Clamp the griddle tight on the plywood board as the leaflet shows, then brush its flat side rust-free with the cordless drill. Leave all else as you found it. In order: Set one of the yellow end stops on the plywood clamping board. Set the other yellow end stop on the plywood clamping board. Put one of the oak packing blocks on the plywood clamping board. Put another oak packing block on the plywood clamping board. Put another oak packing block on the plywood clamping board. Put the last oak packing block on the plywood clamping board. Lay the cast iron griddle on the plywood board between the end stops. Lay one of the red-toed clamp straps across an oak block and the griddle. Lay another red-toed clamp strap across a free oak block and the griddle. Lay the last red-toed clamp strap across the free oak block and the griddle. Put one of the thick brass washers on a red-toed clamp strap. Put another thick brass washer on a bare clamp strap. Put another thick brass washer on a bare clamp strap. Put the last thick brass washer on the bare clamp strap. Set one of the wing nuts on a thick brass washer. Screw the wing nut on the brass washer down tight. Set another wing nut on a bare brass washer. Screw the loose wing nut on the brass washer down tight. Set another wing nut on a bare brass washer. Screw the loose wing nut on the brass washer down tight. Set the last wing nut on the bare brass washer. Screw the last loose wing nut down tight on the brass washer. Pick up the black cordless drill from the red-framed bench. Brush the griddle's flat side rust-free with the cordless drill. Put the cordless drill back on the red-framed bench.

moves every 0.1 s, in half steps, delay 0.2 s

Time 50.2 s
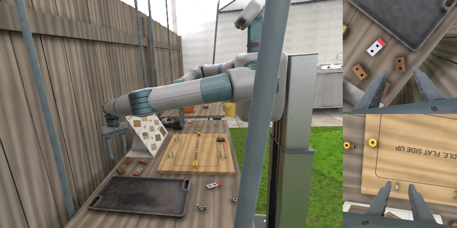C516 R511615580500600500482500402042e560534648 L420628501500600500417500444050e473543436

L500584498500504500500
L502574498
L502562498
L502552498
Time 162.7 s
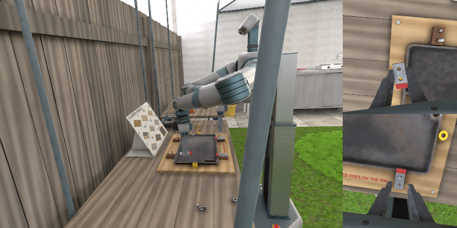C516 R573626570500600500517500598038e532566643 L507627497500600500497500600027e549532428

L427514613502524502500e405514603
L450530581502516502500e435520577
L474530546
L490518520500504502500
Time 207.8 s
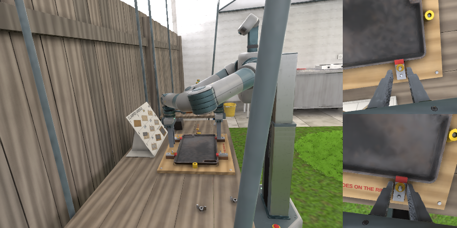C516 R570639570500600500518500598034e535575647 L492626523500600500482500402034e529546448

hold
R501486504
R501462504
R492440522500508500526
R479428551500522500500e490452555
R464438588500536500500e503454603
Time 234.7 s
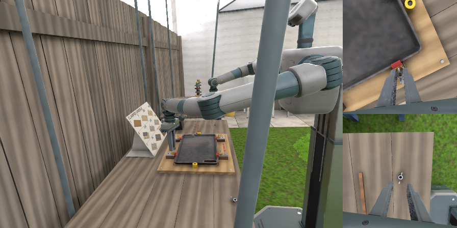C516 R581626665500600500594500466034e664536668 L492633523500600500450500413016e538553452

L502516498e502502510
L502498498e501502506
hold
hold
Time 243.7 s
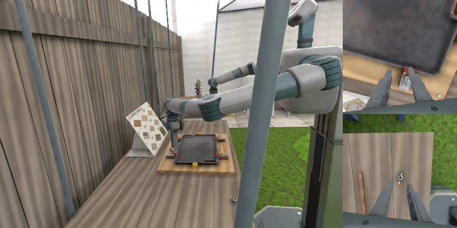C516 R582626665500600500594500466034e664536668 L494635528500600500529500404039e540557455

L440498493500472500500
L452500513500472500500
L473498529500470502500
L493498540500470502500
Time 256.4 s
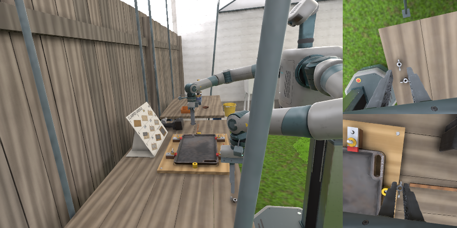C516 R527627609501600500505500600016e603548647 L553627410500600501403500524035e602536344

R394498385500384502500
R397500391500390502500 L502498502
R419516411500410502500
R444530437500436502500
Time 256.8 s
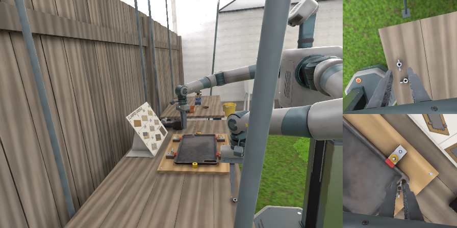C516 R510627591501600500445500584016e585548630 L553627410500600501403500524035e602536344

R471530467
hold
hold
hold
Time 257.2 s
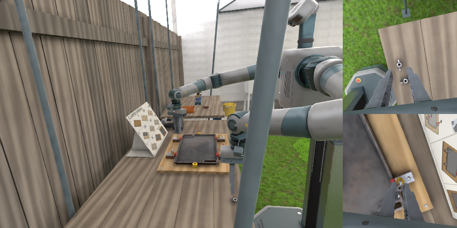C516 R503631583500600501425500566016e578550621 L553627410500600501403500524035e602536344

R500500500500498500500
hold
hold
R502498502
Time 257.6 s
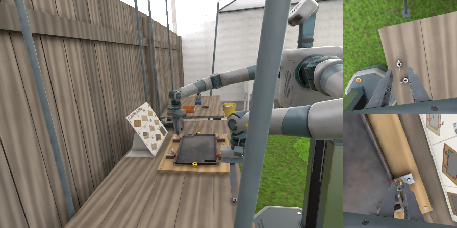C516 R502632582500600501424500565016e578551620 L553627410500600501403500524035e602536344

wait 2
R505496503
R505496505
hold
R503498504
hold
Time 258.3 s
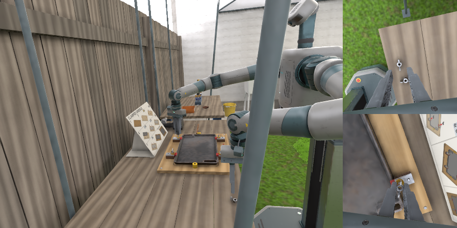C516 R502632583500600501424500565016e578550621 L553627410500600501403500524035e602536344

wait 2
R502500500
R502502500
R502506498
R502508500
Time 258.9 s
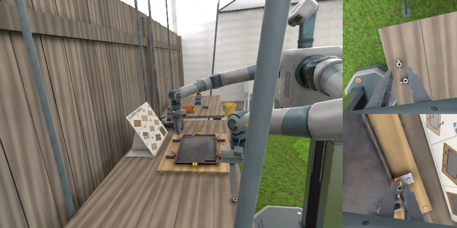C516 R502632583500600501424500565016e578551620 L553627410500600501403500524035e602536344

R502510500
R502510500
R502512502
R502512502
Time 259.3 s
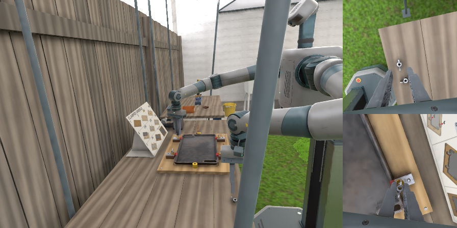C516 R502633582500600501424500565016e578551620 L553627410500600501403500524035e602536344

R502510502
R502510502
R502508502
R502508502
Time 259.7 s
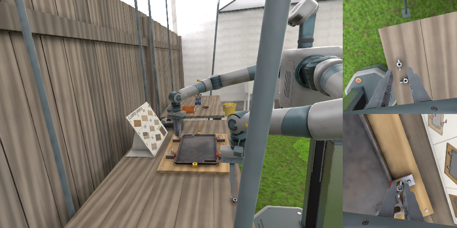C516 R502635582500600501424500565016e578552620 L553627410500600501403500524035e602536344

R502498502
hold
hold
hold
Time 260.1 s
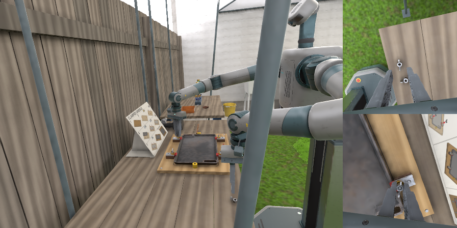C516 R502635582500600501424500565016e578552619 L553627410500600501403500524035e602536344

hold
hold
R502498502500546500500
R502498502500592500500
R502498502500628500500
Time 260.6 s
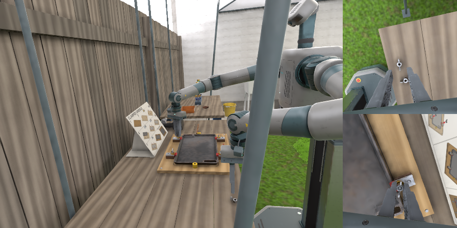C516 R502635582500600501424500565016e578552620 L553627410500600501403500524035e602536344

R502498502500634500524
R502498500500602500500
R502498500500560500500
hold
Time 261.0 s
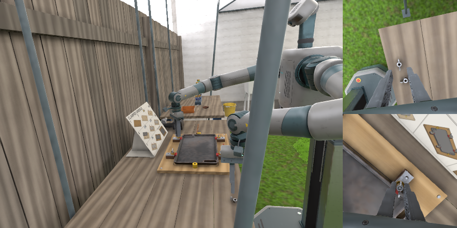C516 R502635583500600500470500595034e578554619 L553627410500600501403500524035e602536344

hold
R504494497
R508490490
R524490487500492502500
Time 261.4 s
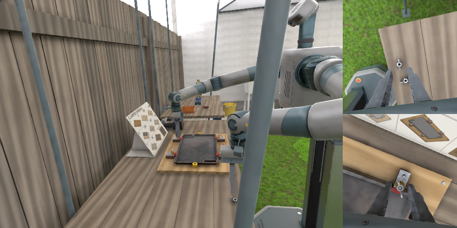C516 R502635582501600500495500600040e578554619 L553627410500600501403500524035e602536344

R542492484500482502500
R547496479500474500500
R541498470498472500500
R521500461498472498500
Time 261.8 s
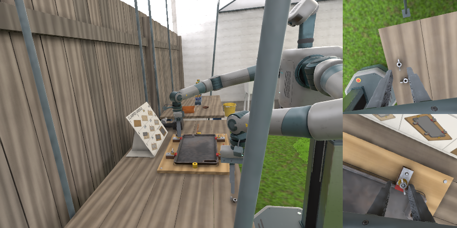C516 R505634580500600501492499600040e579554621 L553627410500600501403500524035e602536344

R500500457498470498500
R478498459500470498500
R462498468500470500500
R450498485498470502500
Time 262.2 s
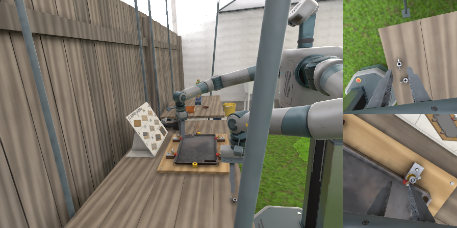C516 R509634576500600500477500597041e580554622 L553626411500600501403500524035e602536344

R452500505498470502500
R466498525498470500500
R483498540500470500500
R507498550500470502500
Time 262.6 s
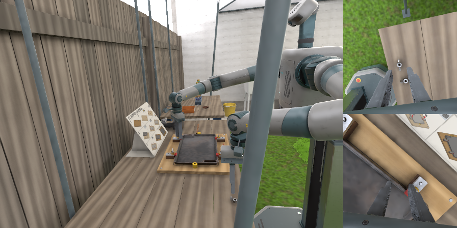C516 R502634572500600500459500591040e575553614 L553627410500600501403500524035e602536344

R526498554500472502500
R546498549500472502500
R558500540500472500500
R563500521502472498500
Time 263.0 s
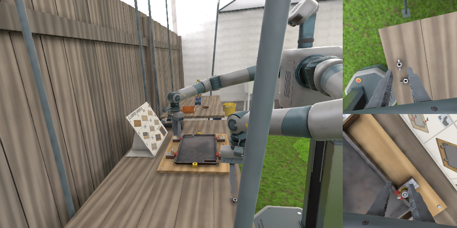C516 R501634578500600500447500585040e576553617 L553627410500600501403500524035e602536344

R557500500500470498500
R541500478500470500500
R524500463500470500500
R504500455500470498500
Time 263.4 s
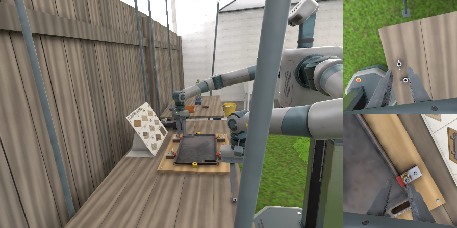C516 R510634582500600500433500574041e583553626 L553626411500600501403500524035e602536344

R483498452500470498500
R466498459498470500500
R459498477500470500500
R459498499500470500500
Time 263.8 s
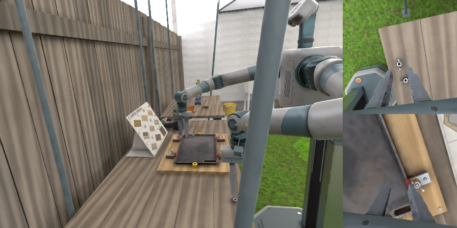C516 R511634576500600501422500562040e580553622 L553626410500600501403500524035e602536344

R466498523500472500500
R479498542498472502500
R492498558498472502500
R512498567500470502500
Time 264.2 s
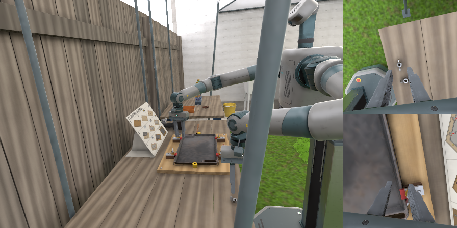C516 R505635575501600501414501550040e577552618 L553627410500600501403500524035e602536344

R528500566500470502500
R544500551502472500500
R550500529500472500500
R547498502500472500500
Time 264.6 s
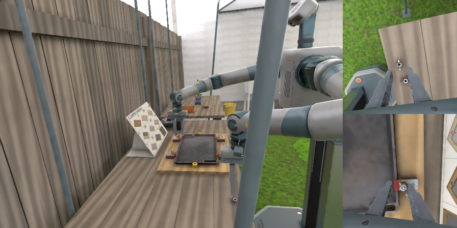C516 R505635583500600500407500536040e580552623 L553627410500600501403500524035e602536344

R541498480500470500500
R528498462500470498500
R511500451500470498500
R493500452500472498500
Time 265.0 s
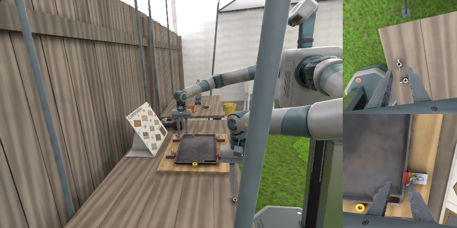C516 R512635585500600500402499519040e584551629 L553627410500600501403500524035e602536344

R478500457500470500500
R465498478500470500500
R459498499500470500500
R460498524500470500500
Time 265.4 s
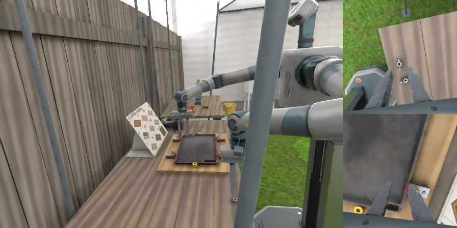C516 R512635578501600501400501503039e580552624 L553627410500600501403500524035e602536344

R465498543498472502500
R479498561500472502500
R494498568500472502500
R512498565500472502500
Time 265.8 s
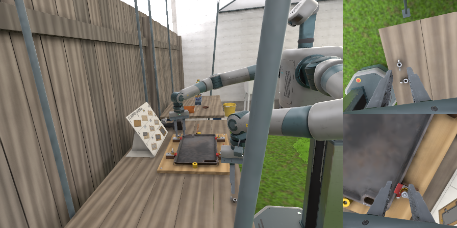C516 R505635580501600500401501486040e579551621 L553627410500600501403500524035e602536344

R526498552500472502500
R540498527500470500500
R546500506500470500500
R546500483502470498500
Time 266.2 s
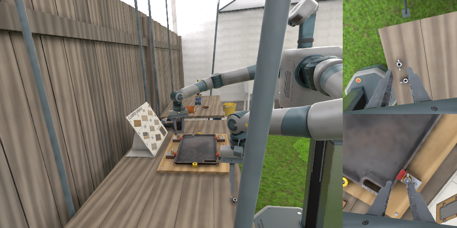C516 R506635589500600500404499471041e583550627 L553627410500600501403500524035e602536344

R538500465500470498500
R520498454500472498500
R503498451500470500500
R483498461500470500500
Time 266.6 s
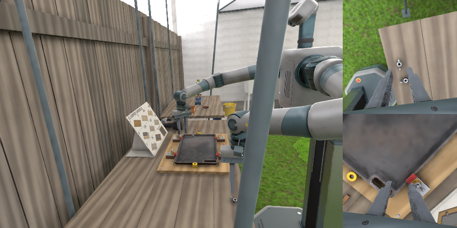C516 R512635588500600500409500458040e585550629 L553627410500600501403500524035e602536344

R467498476500470500500
R454498494498470500500
R450500515498472500500
R459500530
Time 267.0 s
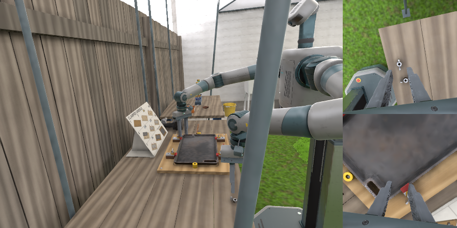C516 R510635582501600501418501442040e580550624 L553627410500600501403500524035e602536344

R471498530500490502488
R482498513500496502500
R493498495
R497498486
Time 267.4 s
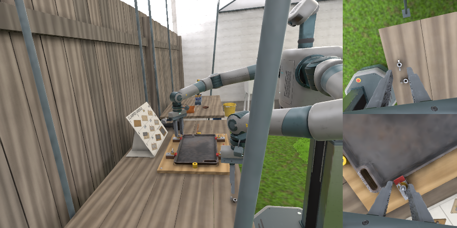C516 R504635584501600500425500434028e578550621 L553627410500600501403500524035e602536344

hold
R501498494
R502498498500500500485
hold
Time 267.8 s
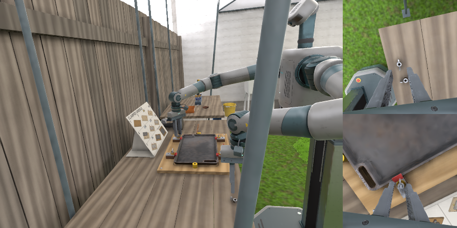C516 R503635583500600500425500434028e578550620 L553627410500600501403500524035e602536344

hold
hold
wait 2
R502500502500516502500
R502500502500536502500
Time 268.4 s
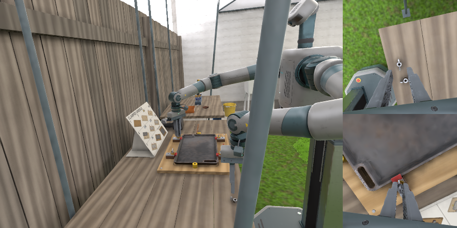C516 R502635583501600500425501434013e577550620 L553627410500600501403500524035e602536344

R502500502500574500500
R502498502500608500500
R502498502500632500497
R502498502500644502509
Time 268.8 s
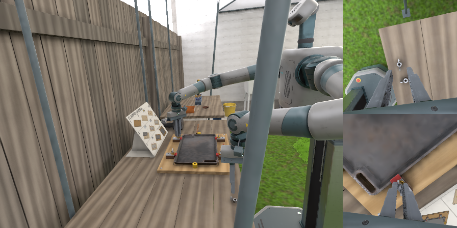C516 R502635583500600500412500453013e578550620 L553627410500600501403500524035e602536344

R502498502500648502500e499506496
R502498502500650502500
R502498502500652500500
R502498502500652500500
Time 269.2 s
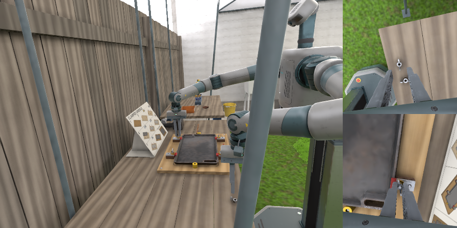C516 R502635583500600501404500528013e578552620 L553627410500600501403500524035e602536344

R502498502500652502500
R502498502500650502500
R502498502500652502500
R502498502500652502500
